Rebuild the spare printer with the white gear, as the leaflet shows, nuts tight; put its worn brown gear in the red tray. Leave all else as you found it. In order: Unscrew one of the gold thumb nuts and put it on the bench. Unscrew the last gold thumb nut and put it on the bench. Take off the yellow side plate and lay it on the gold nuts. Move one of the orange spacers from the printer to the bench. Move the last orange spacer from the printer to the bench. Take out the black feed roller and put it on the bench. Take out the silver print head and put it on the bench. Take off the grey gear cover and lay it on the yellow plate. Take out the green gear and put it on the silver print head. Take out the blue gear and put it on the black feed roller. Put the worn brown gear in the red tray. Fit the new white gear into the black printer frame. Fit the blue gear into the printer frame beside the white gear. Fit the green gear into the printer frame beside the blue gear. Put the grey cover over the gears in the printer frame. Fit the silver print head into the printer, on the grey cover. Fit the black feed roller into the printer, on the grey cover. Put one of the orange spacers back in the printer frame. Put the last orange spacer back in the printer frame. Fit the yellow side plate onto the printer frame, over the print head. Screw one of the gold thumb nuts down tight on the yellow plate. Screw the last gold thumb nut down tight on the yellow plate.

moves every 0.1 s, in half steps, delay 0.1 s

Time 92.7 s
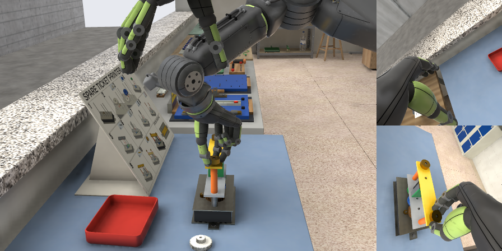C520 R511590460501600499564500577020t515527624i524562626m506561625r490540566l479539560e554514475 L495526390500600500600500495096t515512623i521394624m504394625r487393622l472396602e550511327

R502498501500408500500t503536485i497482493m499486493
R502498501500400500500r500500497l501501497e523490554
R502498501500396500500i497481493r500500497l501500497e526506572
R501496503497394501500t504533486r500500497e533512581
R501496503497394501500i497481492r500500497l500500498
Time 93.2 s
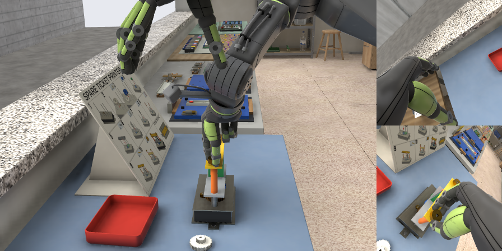C520 R511590460501600500478500597016t515531624i524562626m505560624r490540562l479539555e559510486 L495526390500600500600500495096t515512623i521394624m504394625r487393622l472396602e550511327

R499496502499394502500e546522589
R499496502500394500500r500501497l500501498
R500498500499394502500e562534587
R500496500499396502500
R501496503500400500500m501487494r499501498l500501499
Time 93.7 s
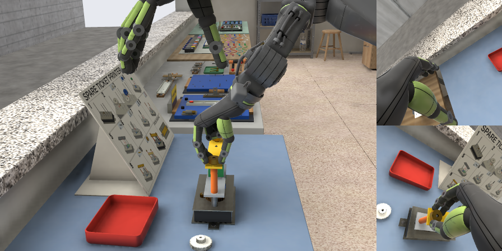C520 R510590460501600501403501523016t515530624i524562626m505560624r491541558l479540553e577517514 L495526390500600500600500495096t515512623i521394624m504394625r487393622l472396602e550511327

R499496502500412500500
R500498500500422500500
R503498499498428499500r500501499l500501499
R503498499498432499500
R503498499499434502500e504534512
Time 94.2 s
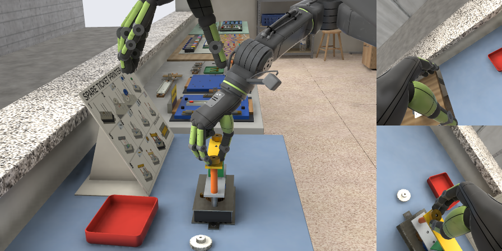C520 R510590460501600501410501456016t516531624i524562626m507560625r490542556l478541551e585521521 L495526390500600499600500495096t515512623i521394624m504394625r487393622l472396602e550511327

R503498499499436502500e498552511
R503498499498432499500t502530488i497482493m498489495r500501499e484554500
R503496499498424499500t502532487i497481493m498488495
R503498499500420500500t503533485i496480492m499487494
R503498499500410500500
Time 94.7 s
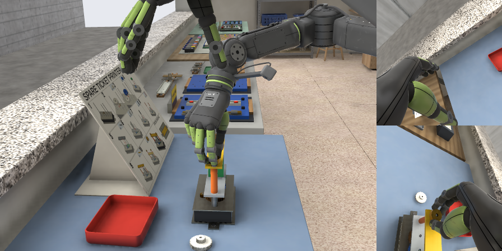C520 R510590460500600500456500410015t516531624i525563626m505561625r490543556l478542551e583533522 L495526390500600500600500495096t515512623i521394624m504394625r487393622l472396602e550511327

R503498499500398500500t502532486
R504498498500392500500e424514432
R504498498500392500500
R506498499500392500500
R506498499500392500500e434498408
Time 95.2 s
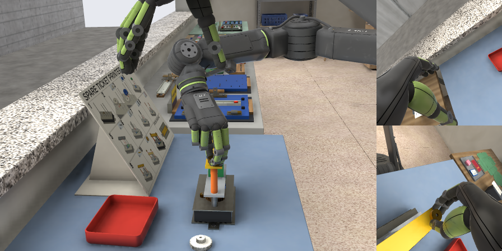C520 R510590460499600499549499413016t515532624i523563626m507561625r490543556l478542551e566538508 L495526390500600499600500495096t515512623i521394624m504394625r487393622l472396602e550511327

R506498499501392498500
R506498501503392499500
R506498501502394501500t503526490i498482494m499489495e467470428
R506498501500396500500e478446437
R506496501500418500500t503526490i497483494
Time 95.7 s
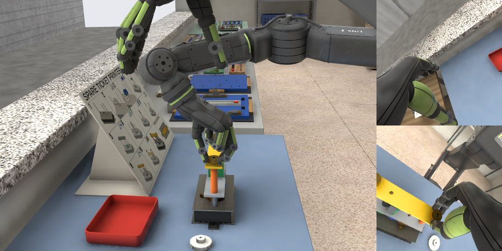C520 R510590460500600499600500496016t515531624i524562626m506561625r490543556l478542551e553535487 L495526390500600500600500495096t515512623i521394624m504394625r487393622l472396602e550511327

R503496502500446500500t503526490i497485494m500490496e495482478
R503498502500472500500t503529488i496483493m500489495
Rt504532486i497481492m500488494
Rt504534485m499487494
hold
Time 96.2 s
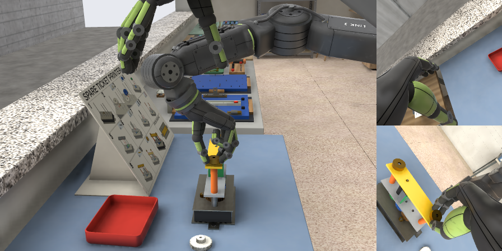C520 R511590460501600499595500531016t515530624i525562626m506561625r490543556l478542551e552529482 L495526390500600500600500495096t515512623i521394624m504394625r487393622l472396602e550511327

Rt503528489i496485494m499489495
R504496500500504500500t501511497i498495498m501496498
R504496500500510500500t501499500i500501500m501501500
R504498500500528500500t501497500i500503500m501503500
R504498500500548500500t501495500i500505500m500505500
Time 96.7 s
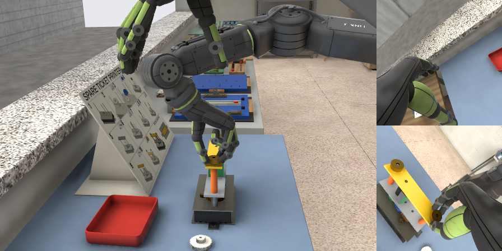C520 R511590460501600499597499525019t514528625i525563626m506562625r490543556l478542551e552529482 L495526390500600500600500495096t515512623i521394624m504394625r487393622l472396602e550511327

R502498501502576501500t501494500i499508500m500508500r500499502l500499501e507510519
R502498501502600501500i499506500r500498506l501498505
R502498501499610502500t500498500i499503500m500504500r500499504l500499504
R503498499499612502500t500501500m500501500r500499507l500499503e536500576
R503498499500612500500l501498503
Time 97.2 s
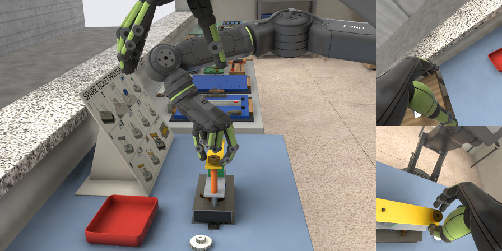C520 R511590460500600500584500445033t515522625i524570625m506570625r490541560l478540555e556532492 L495526390500600500600500495096t515512623i521394624m504394625r487393622l472396602e550511327

R503496499500612500500r500499505l501498503e563488585
R501496498501612503500
R501496498501612503500l500500502e574478574
R502496497499608502500
R502496497499602502500
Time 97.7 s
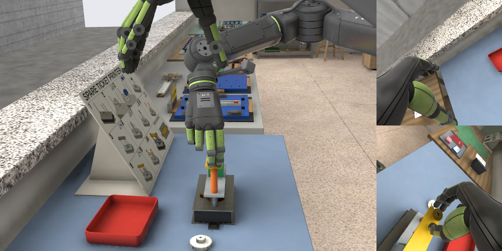C520 R510590461501600501484501401031t515524625i524570625m506570625r490540566l479538559e577526516 L495526391500600499600500495096t515512623i521394624m504394625r487393622l472396602e550511327

R502496497499588502500l500501501e543458522
R502496497499572502500
R501496498502564501500
R499498497502560501500
R502496497500554500500
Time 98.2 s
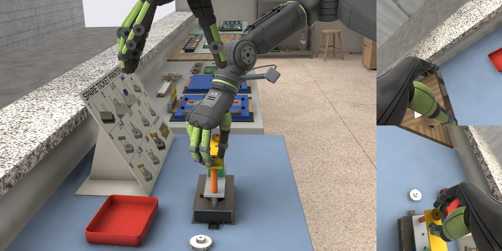C520 R510590461500600501428501431031t515524625i524570625m506570625r490540566l479539560e584516519 L495526390500600499600500495096t515512623i521394624m504394625r487393622l472396602e550511327

R504496498500548500500
R504496498500546500500e496486488
R502498497500546500500e494508501
R501498498500548500500e491522506
R500498500502562501500e481540507
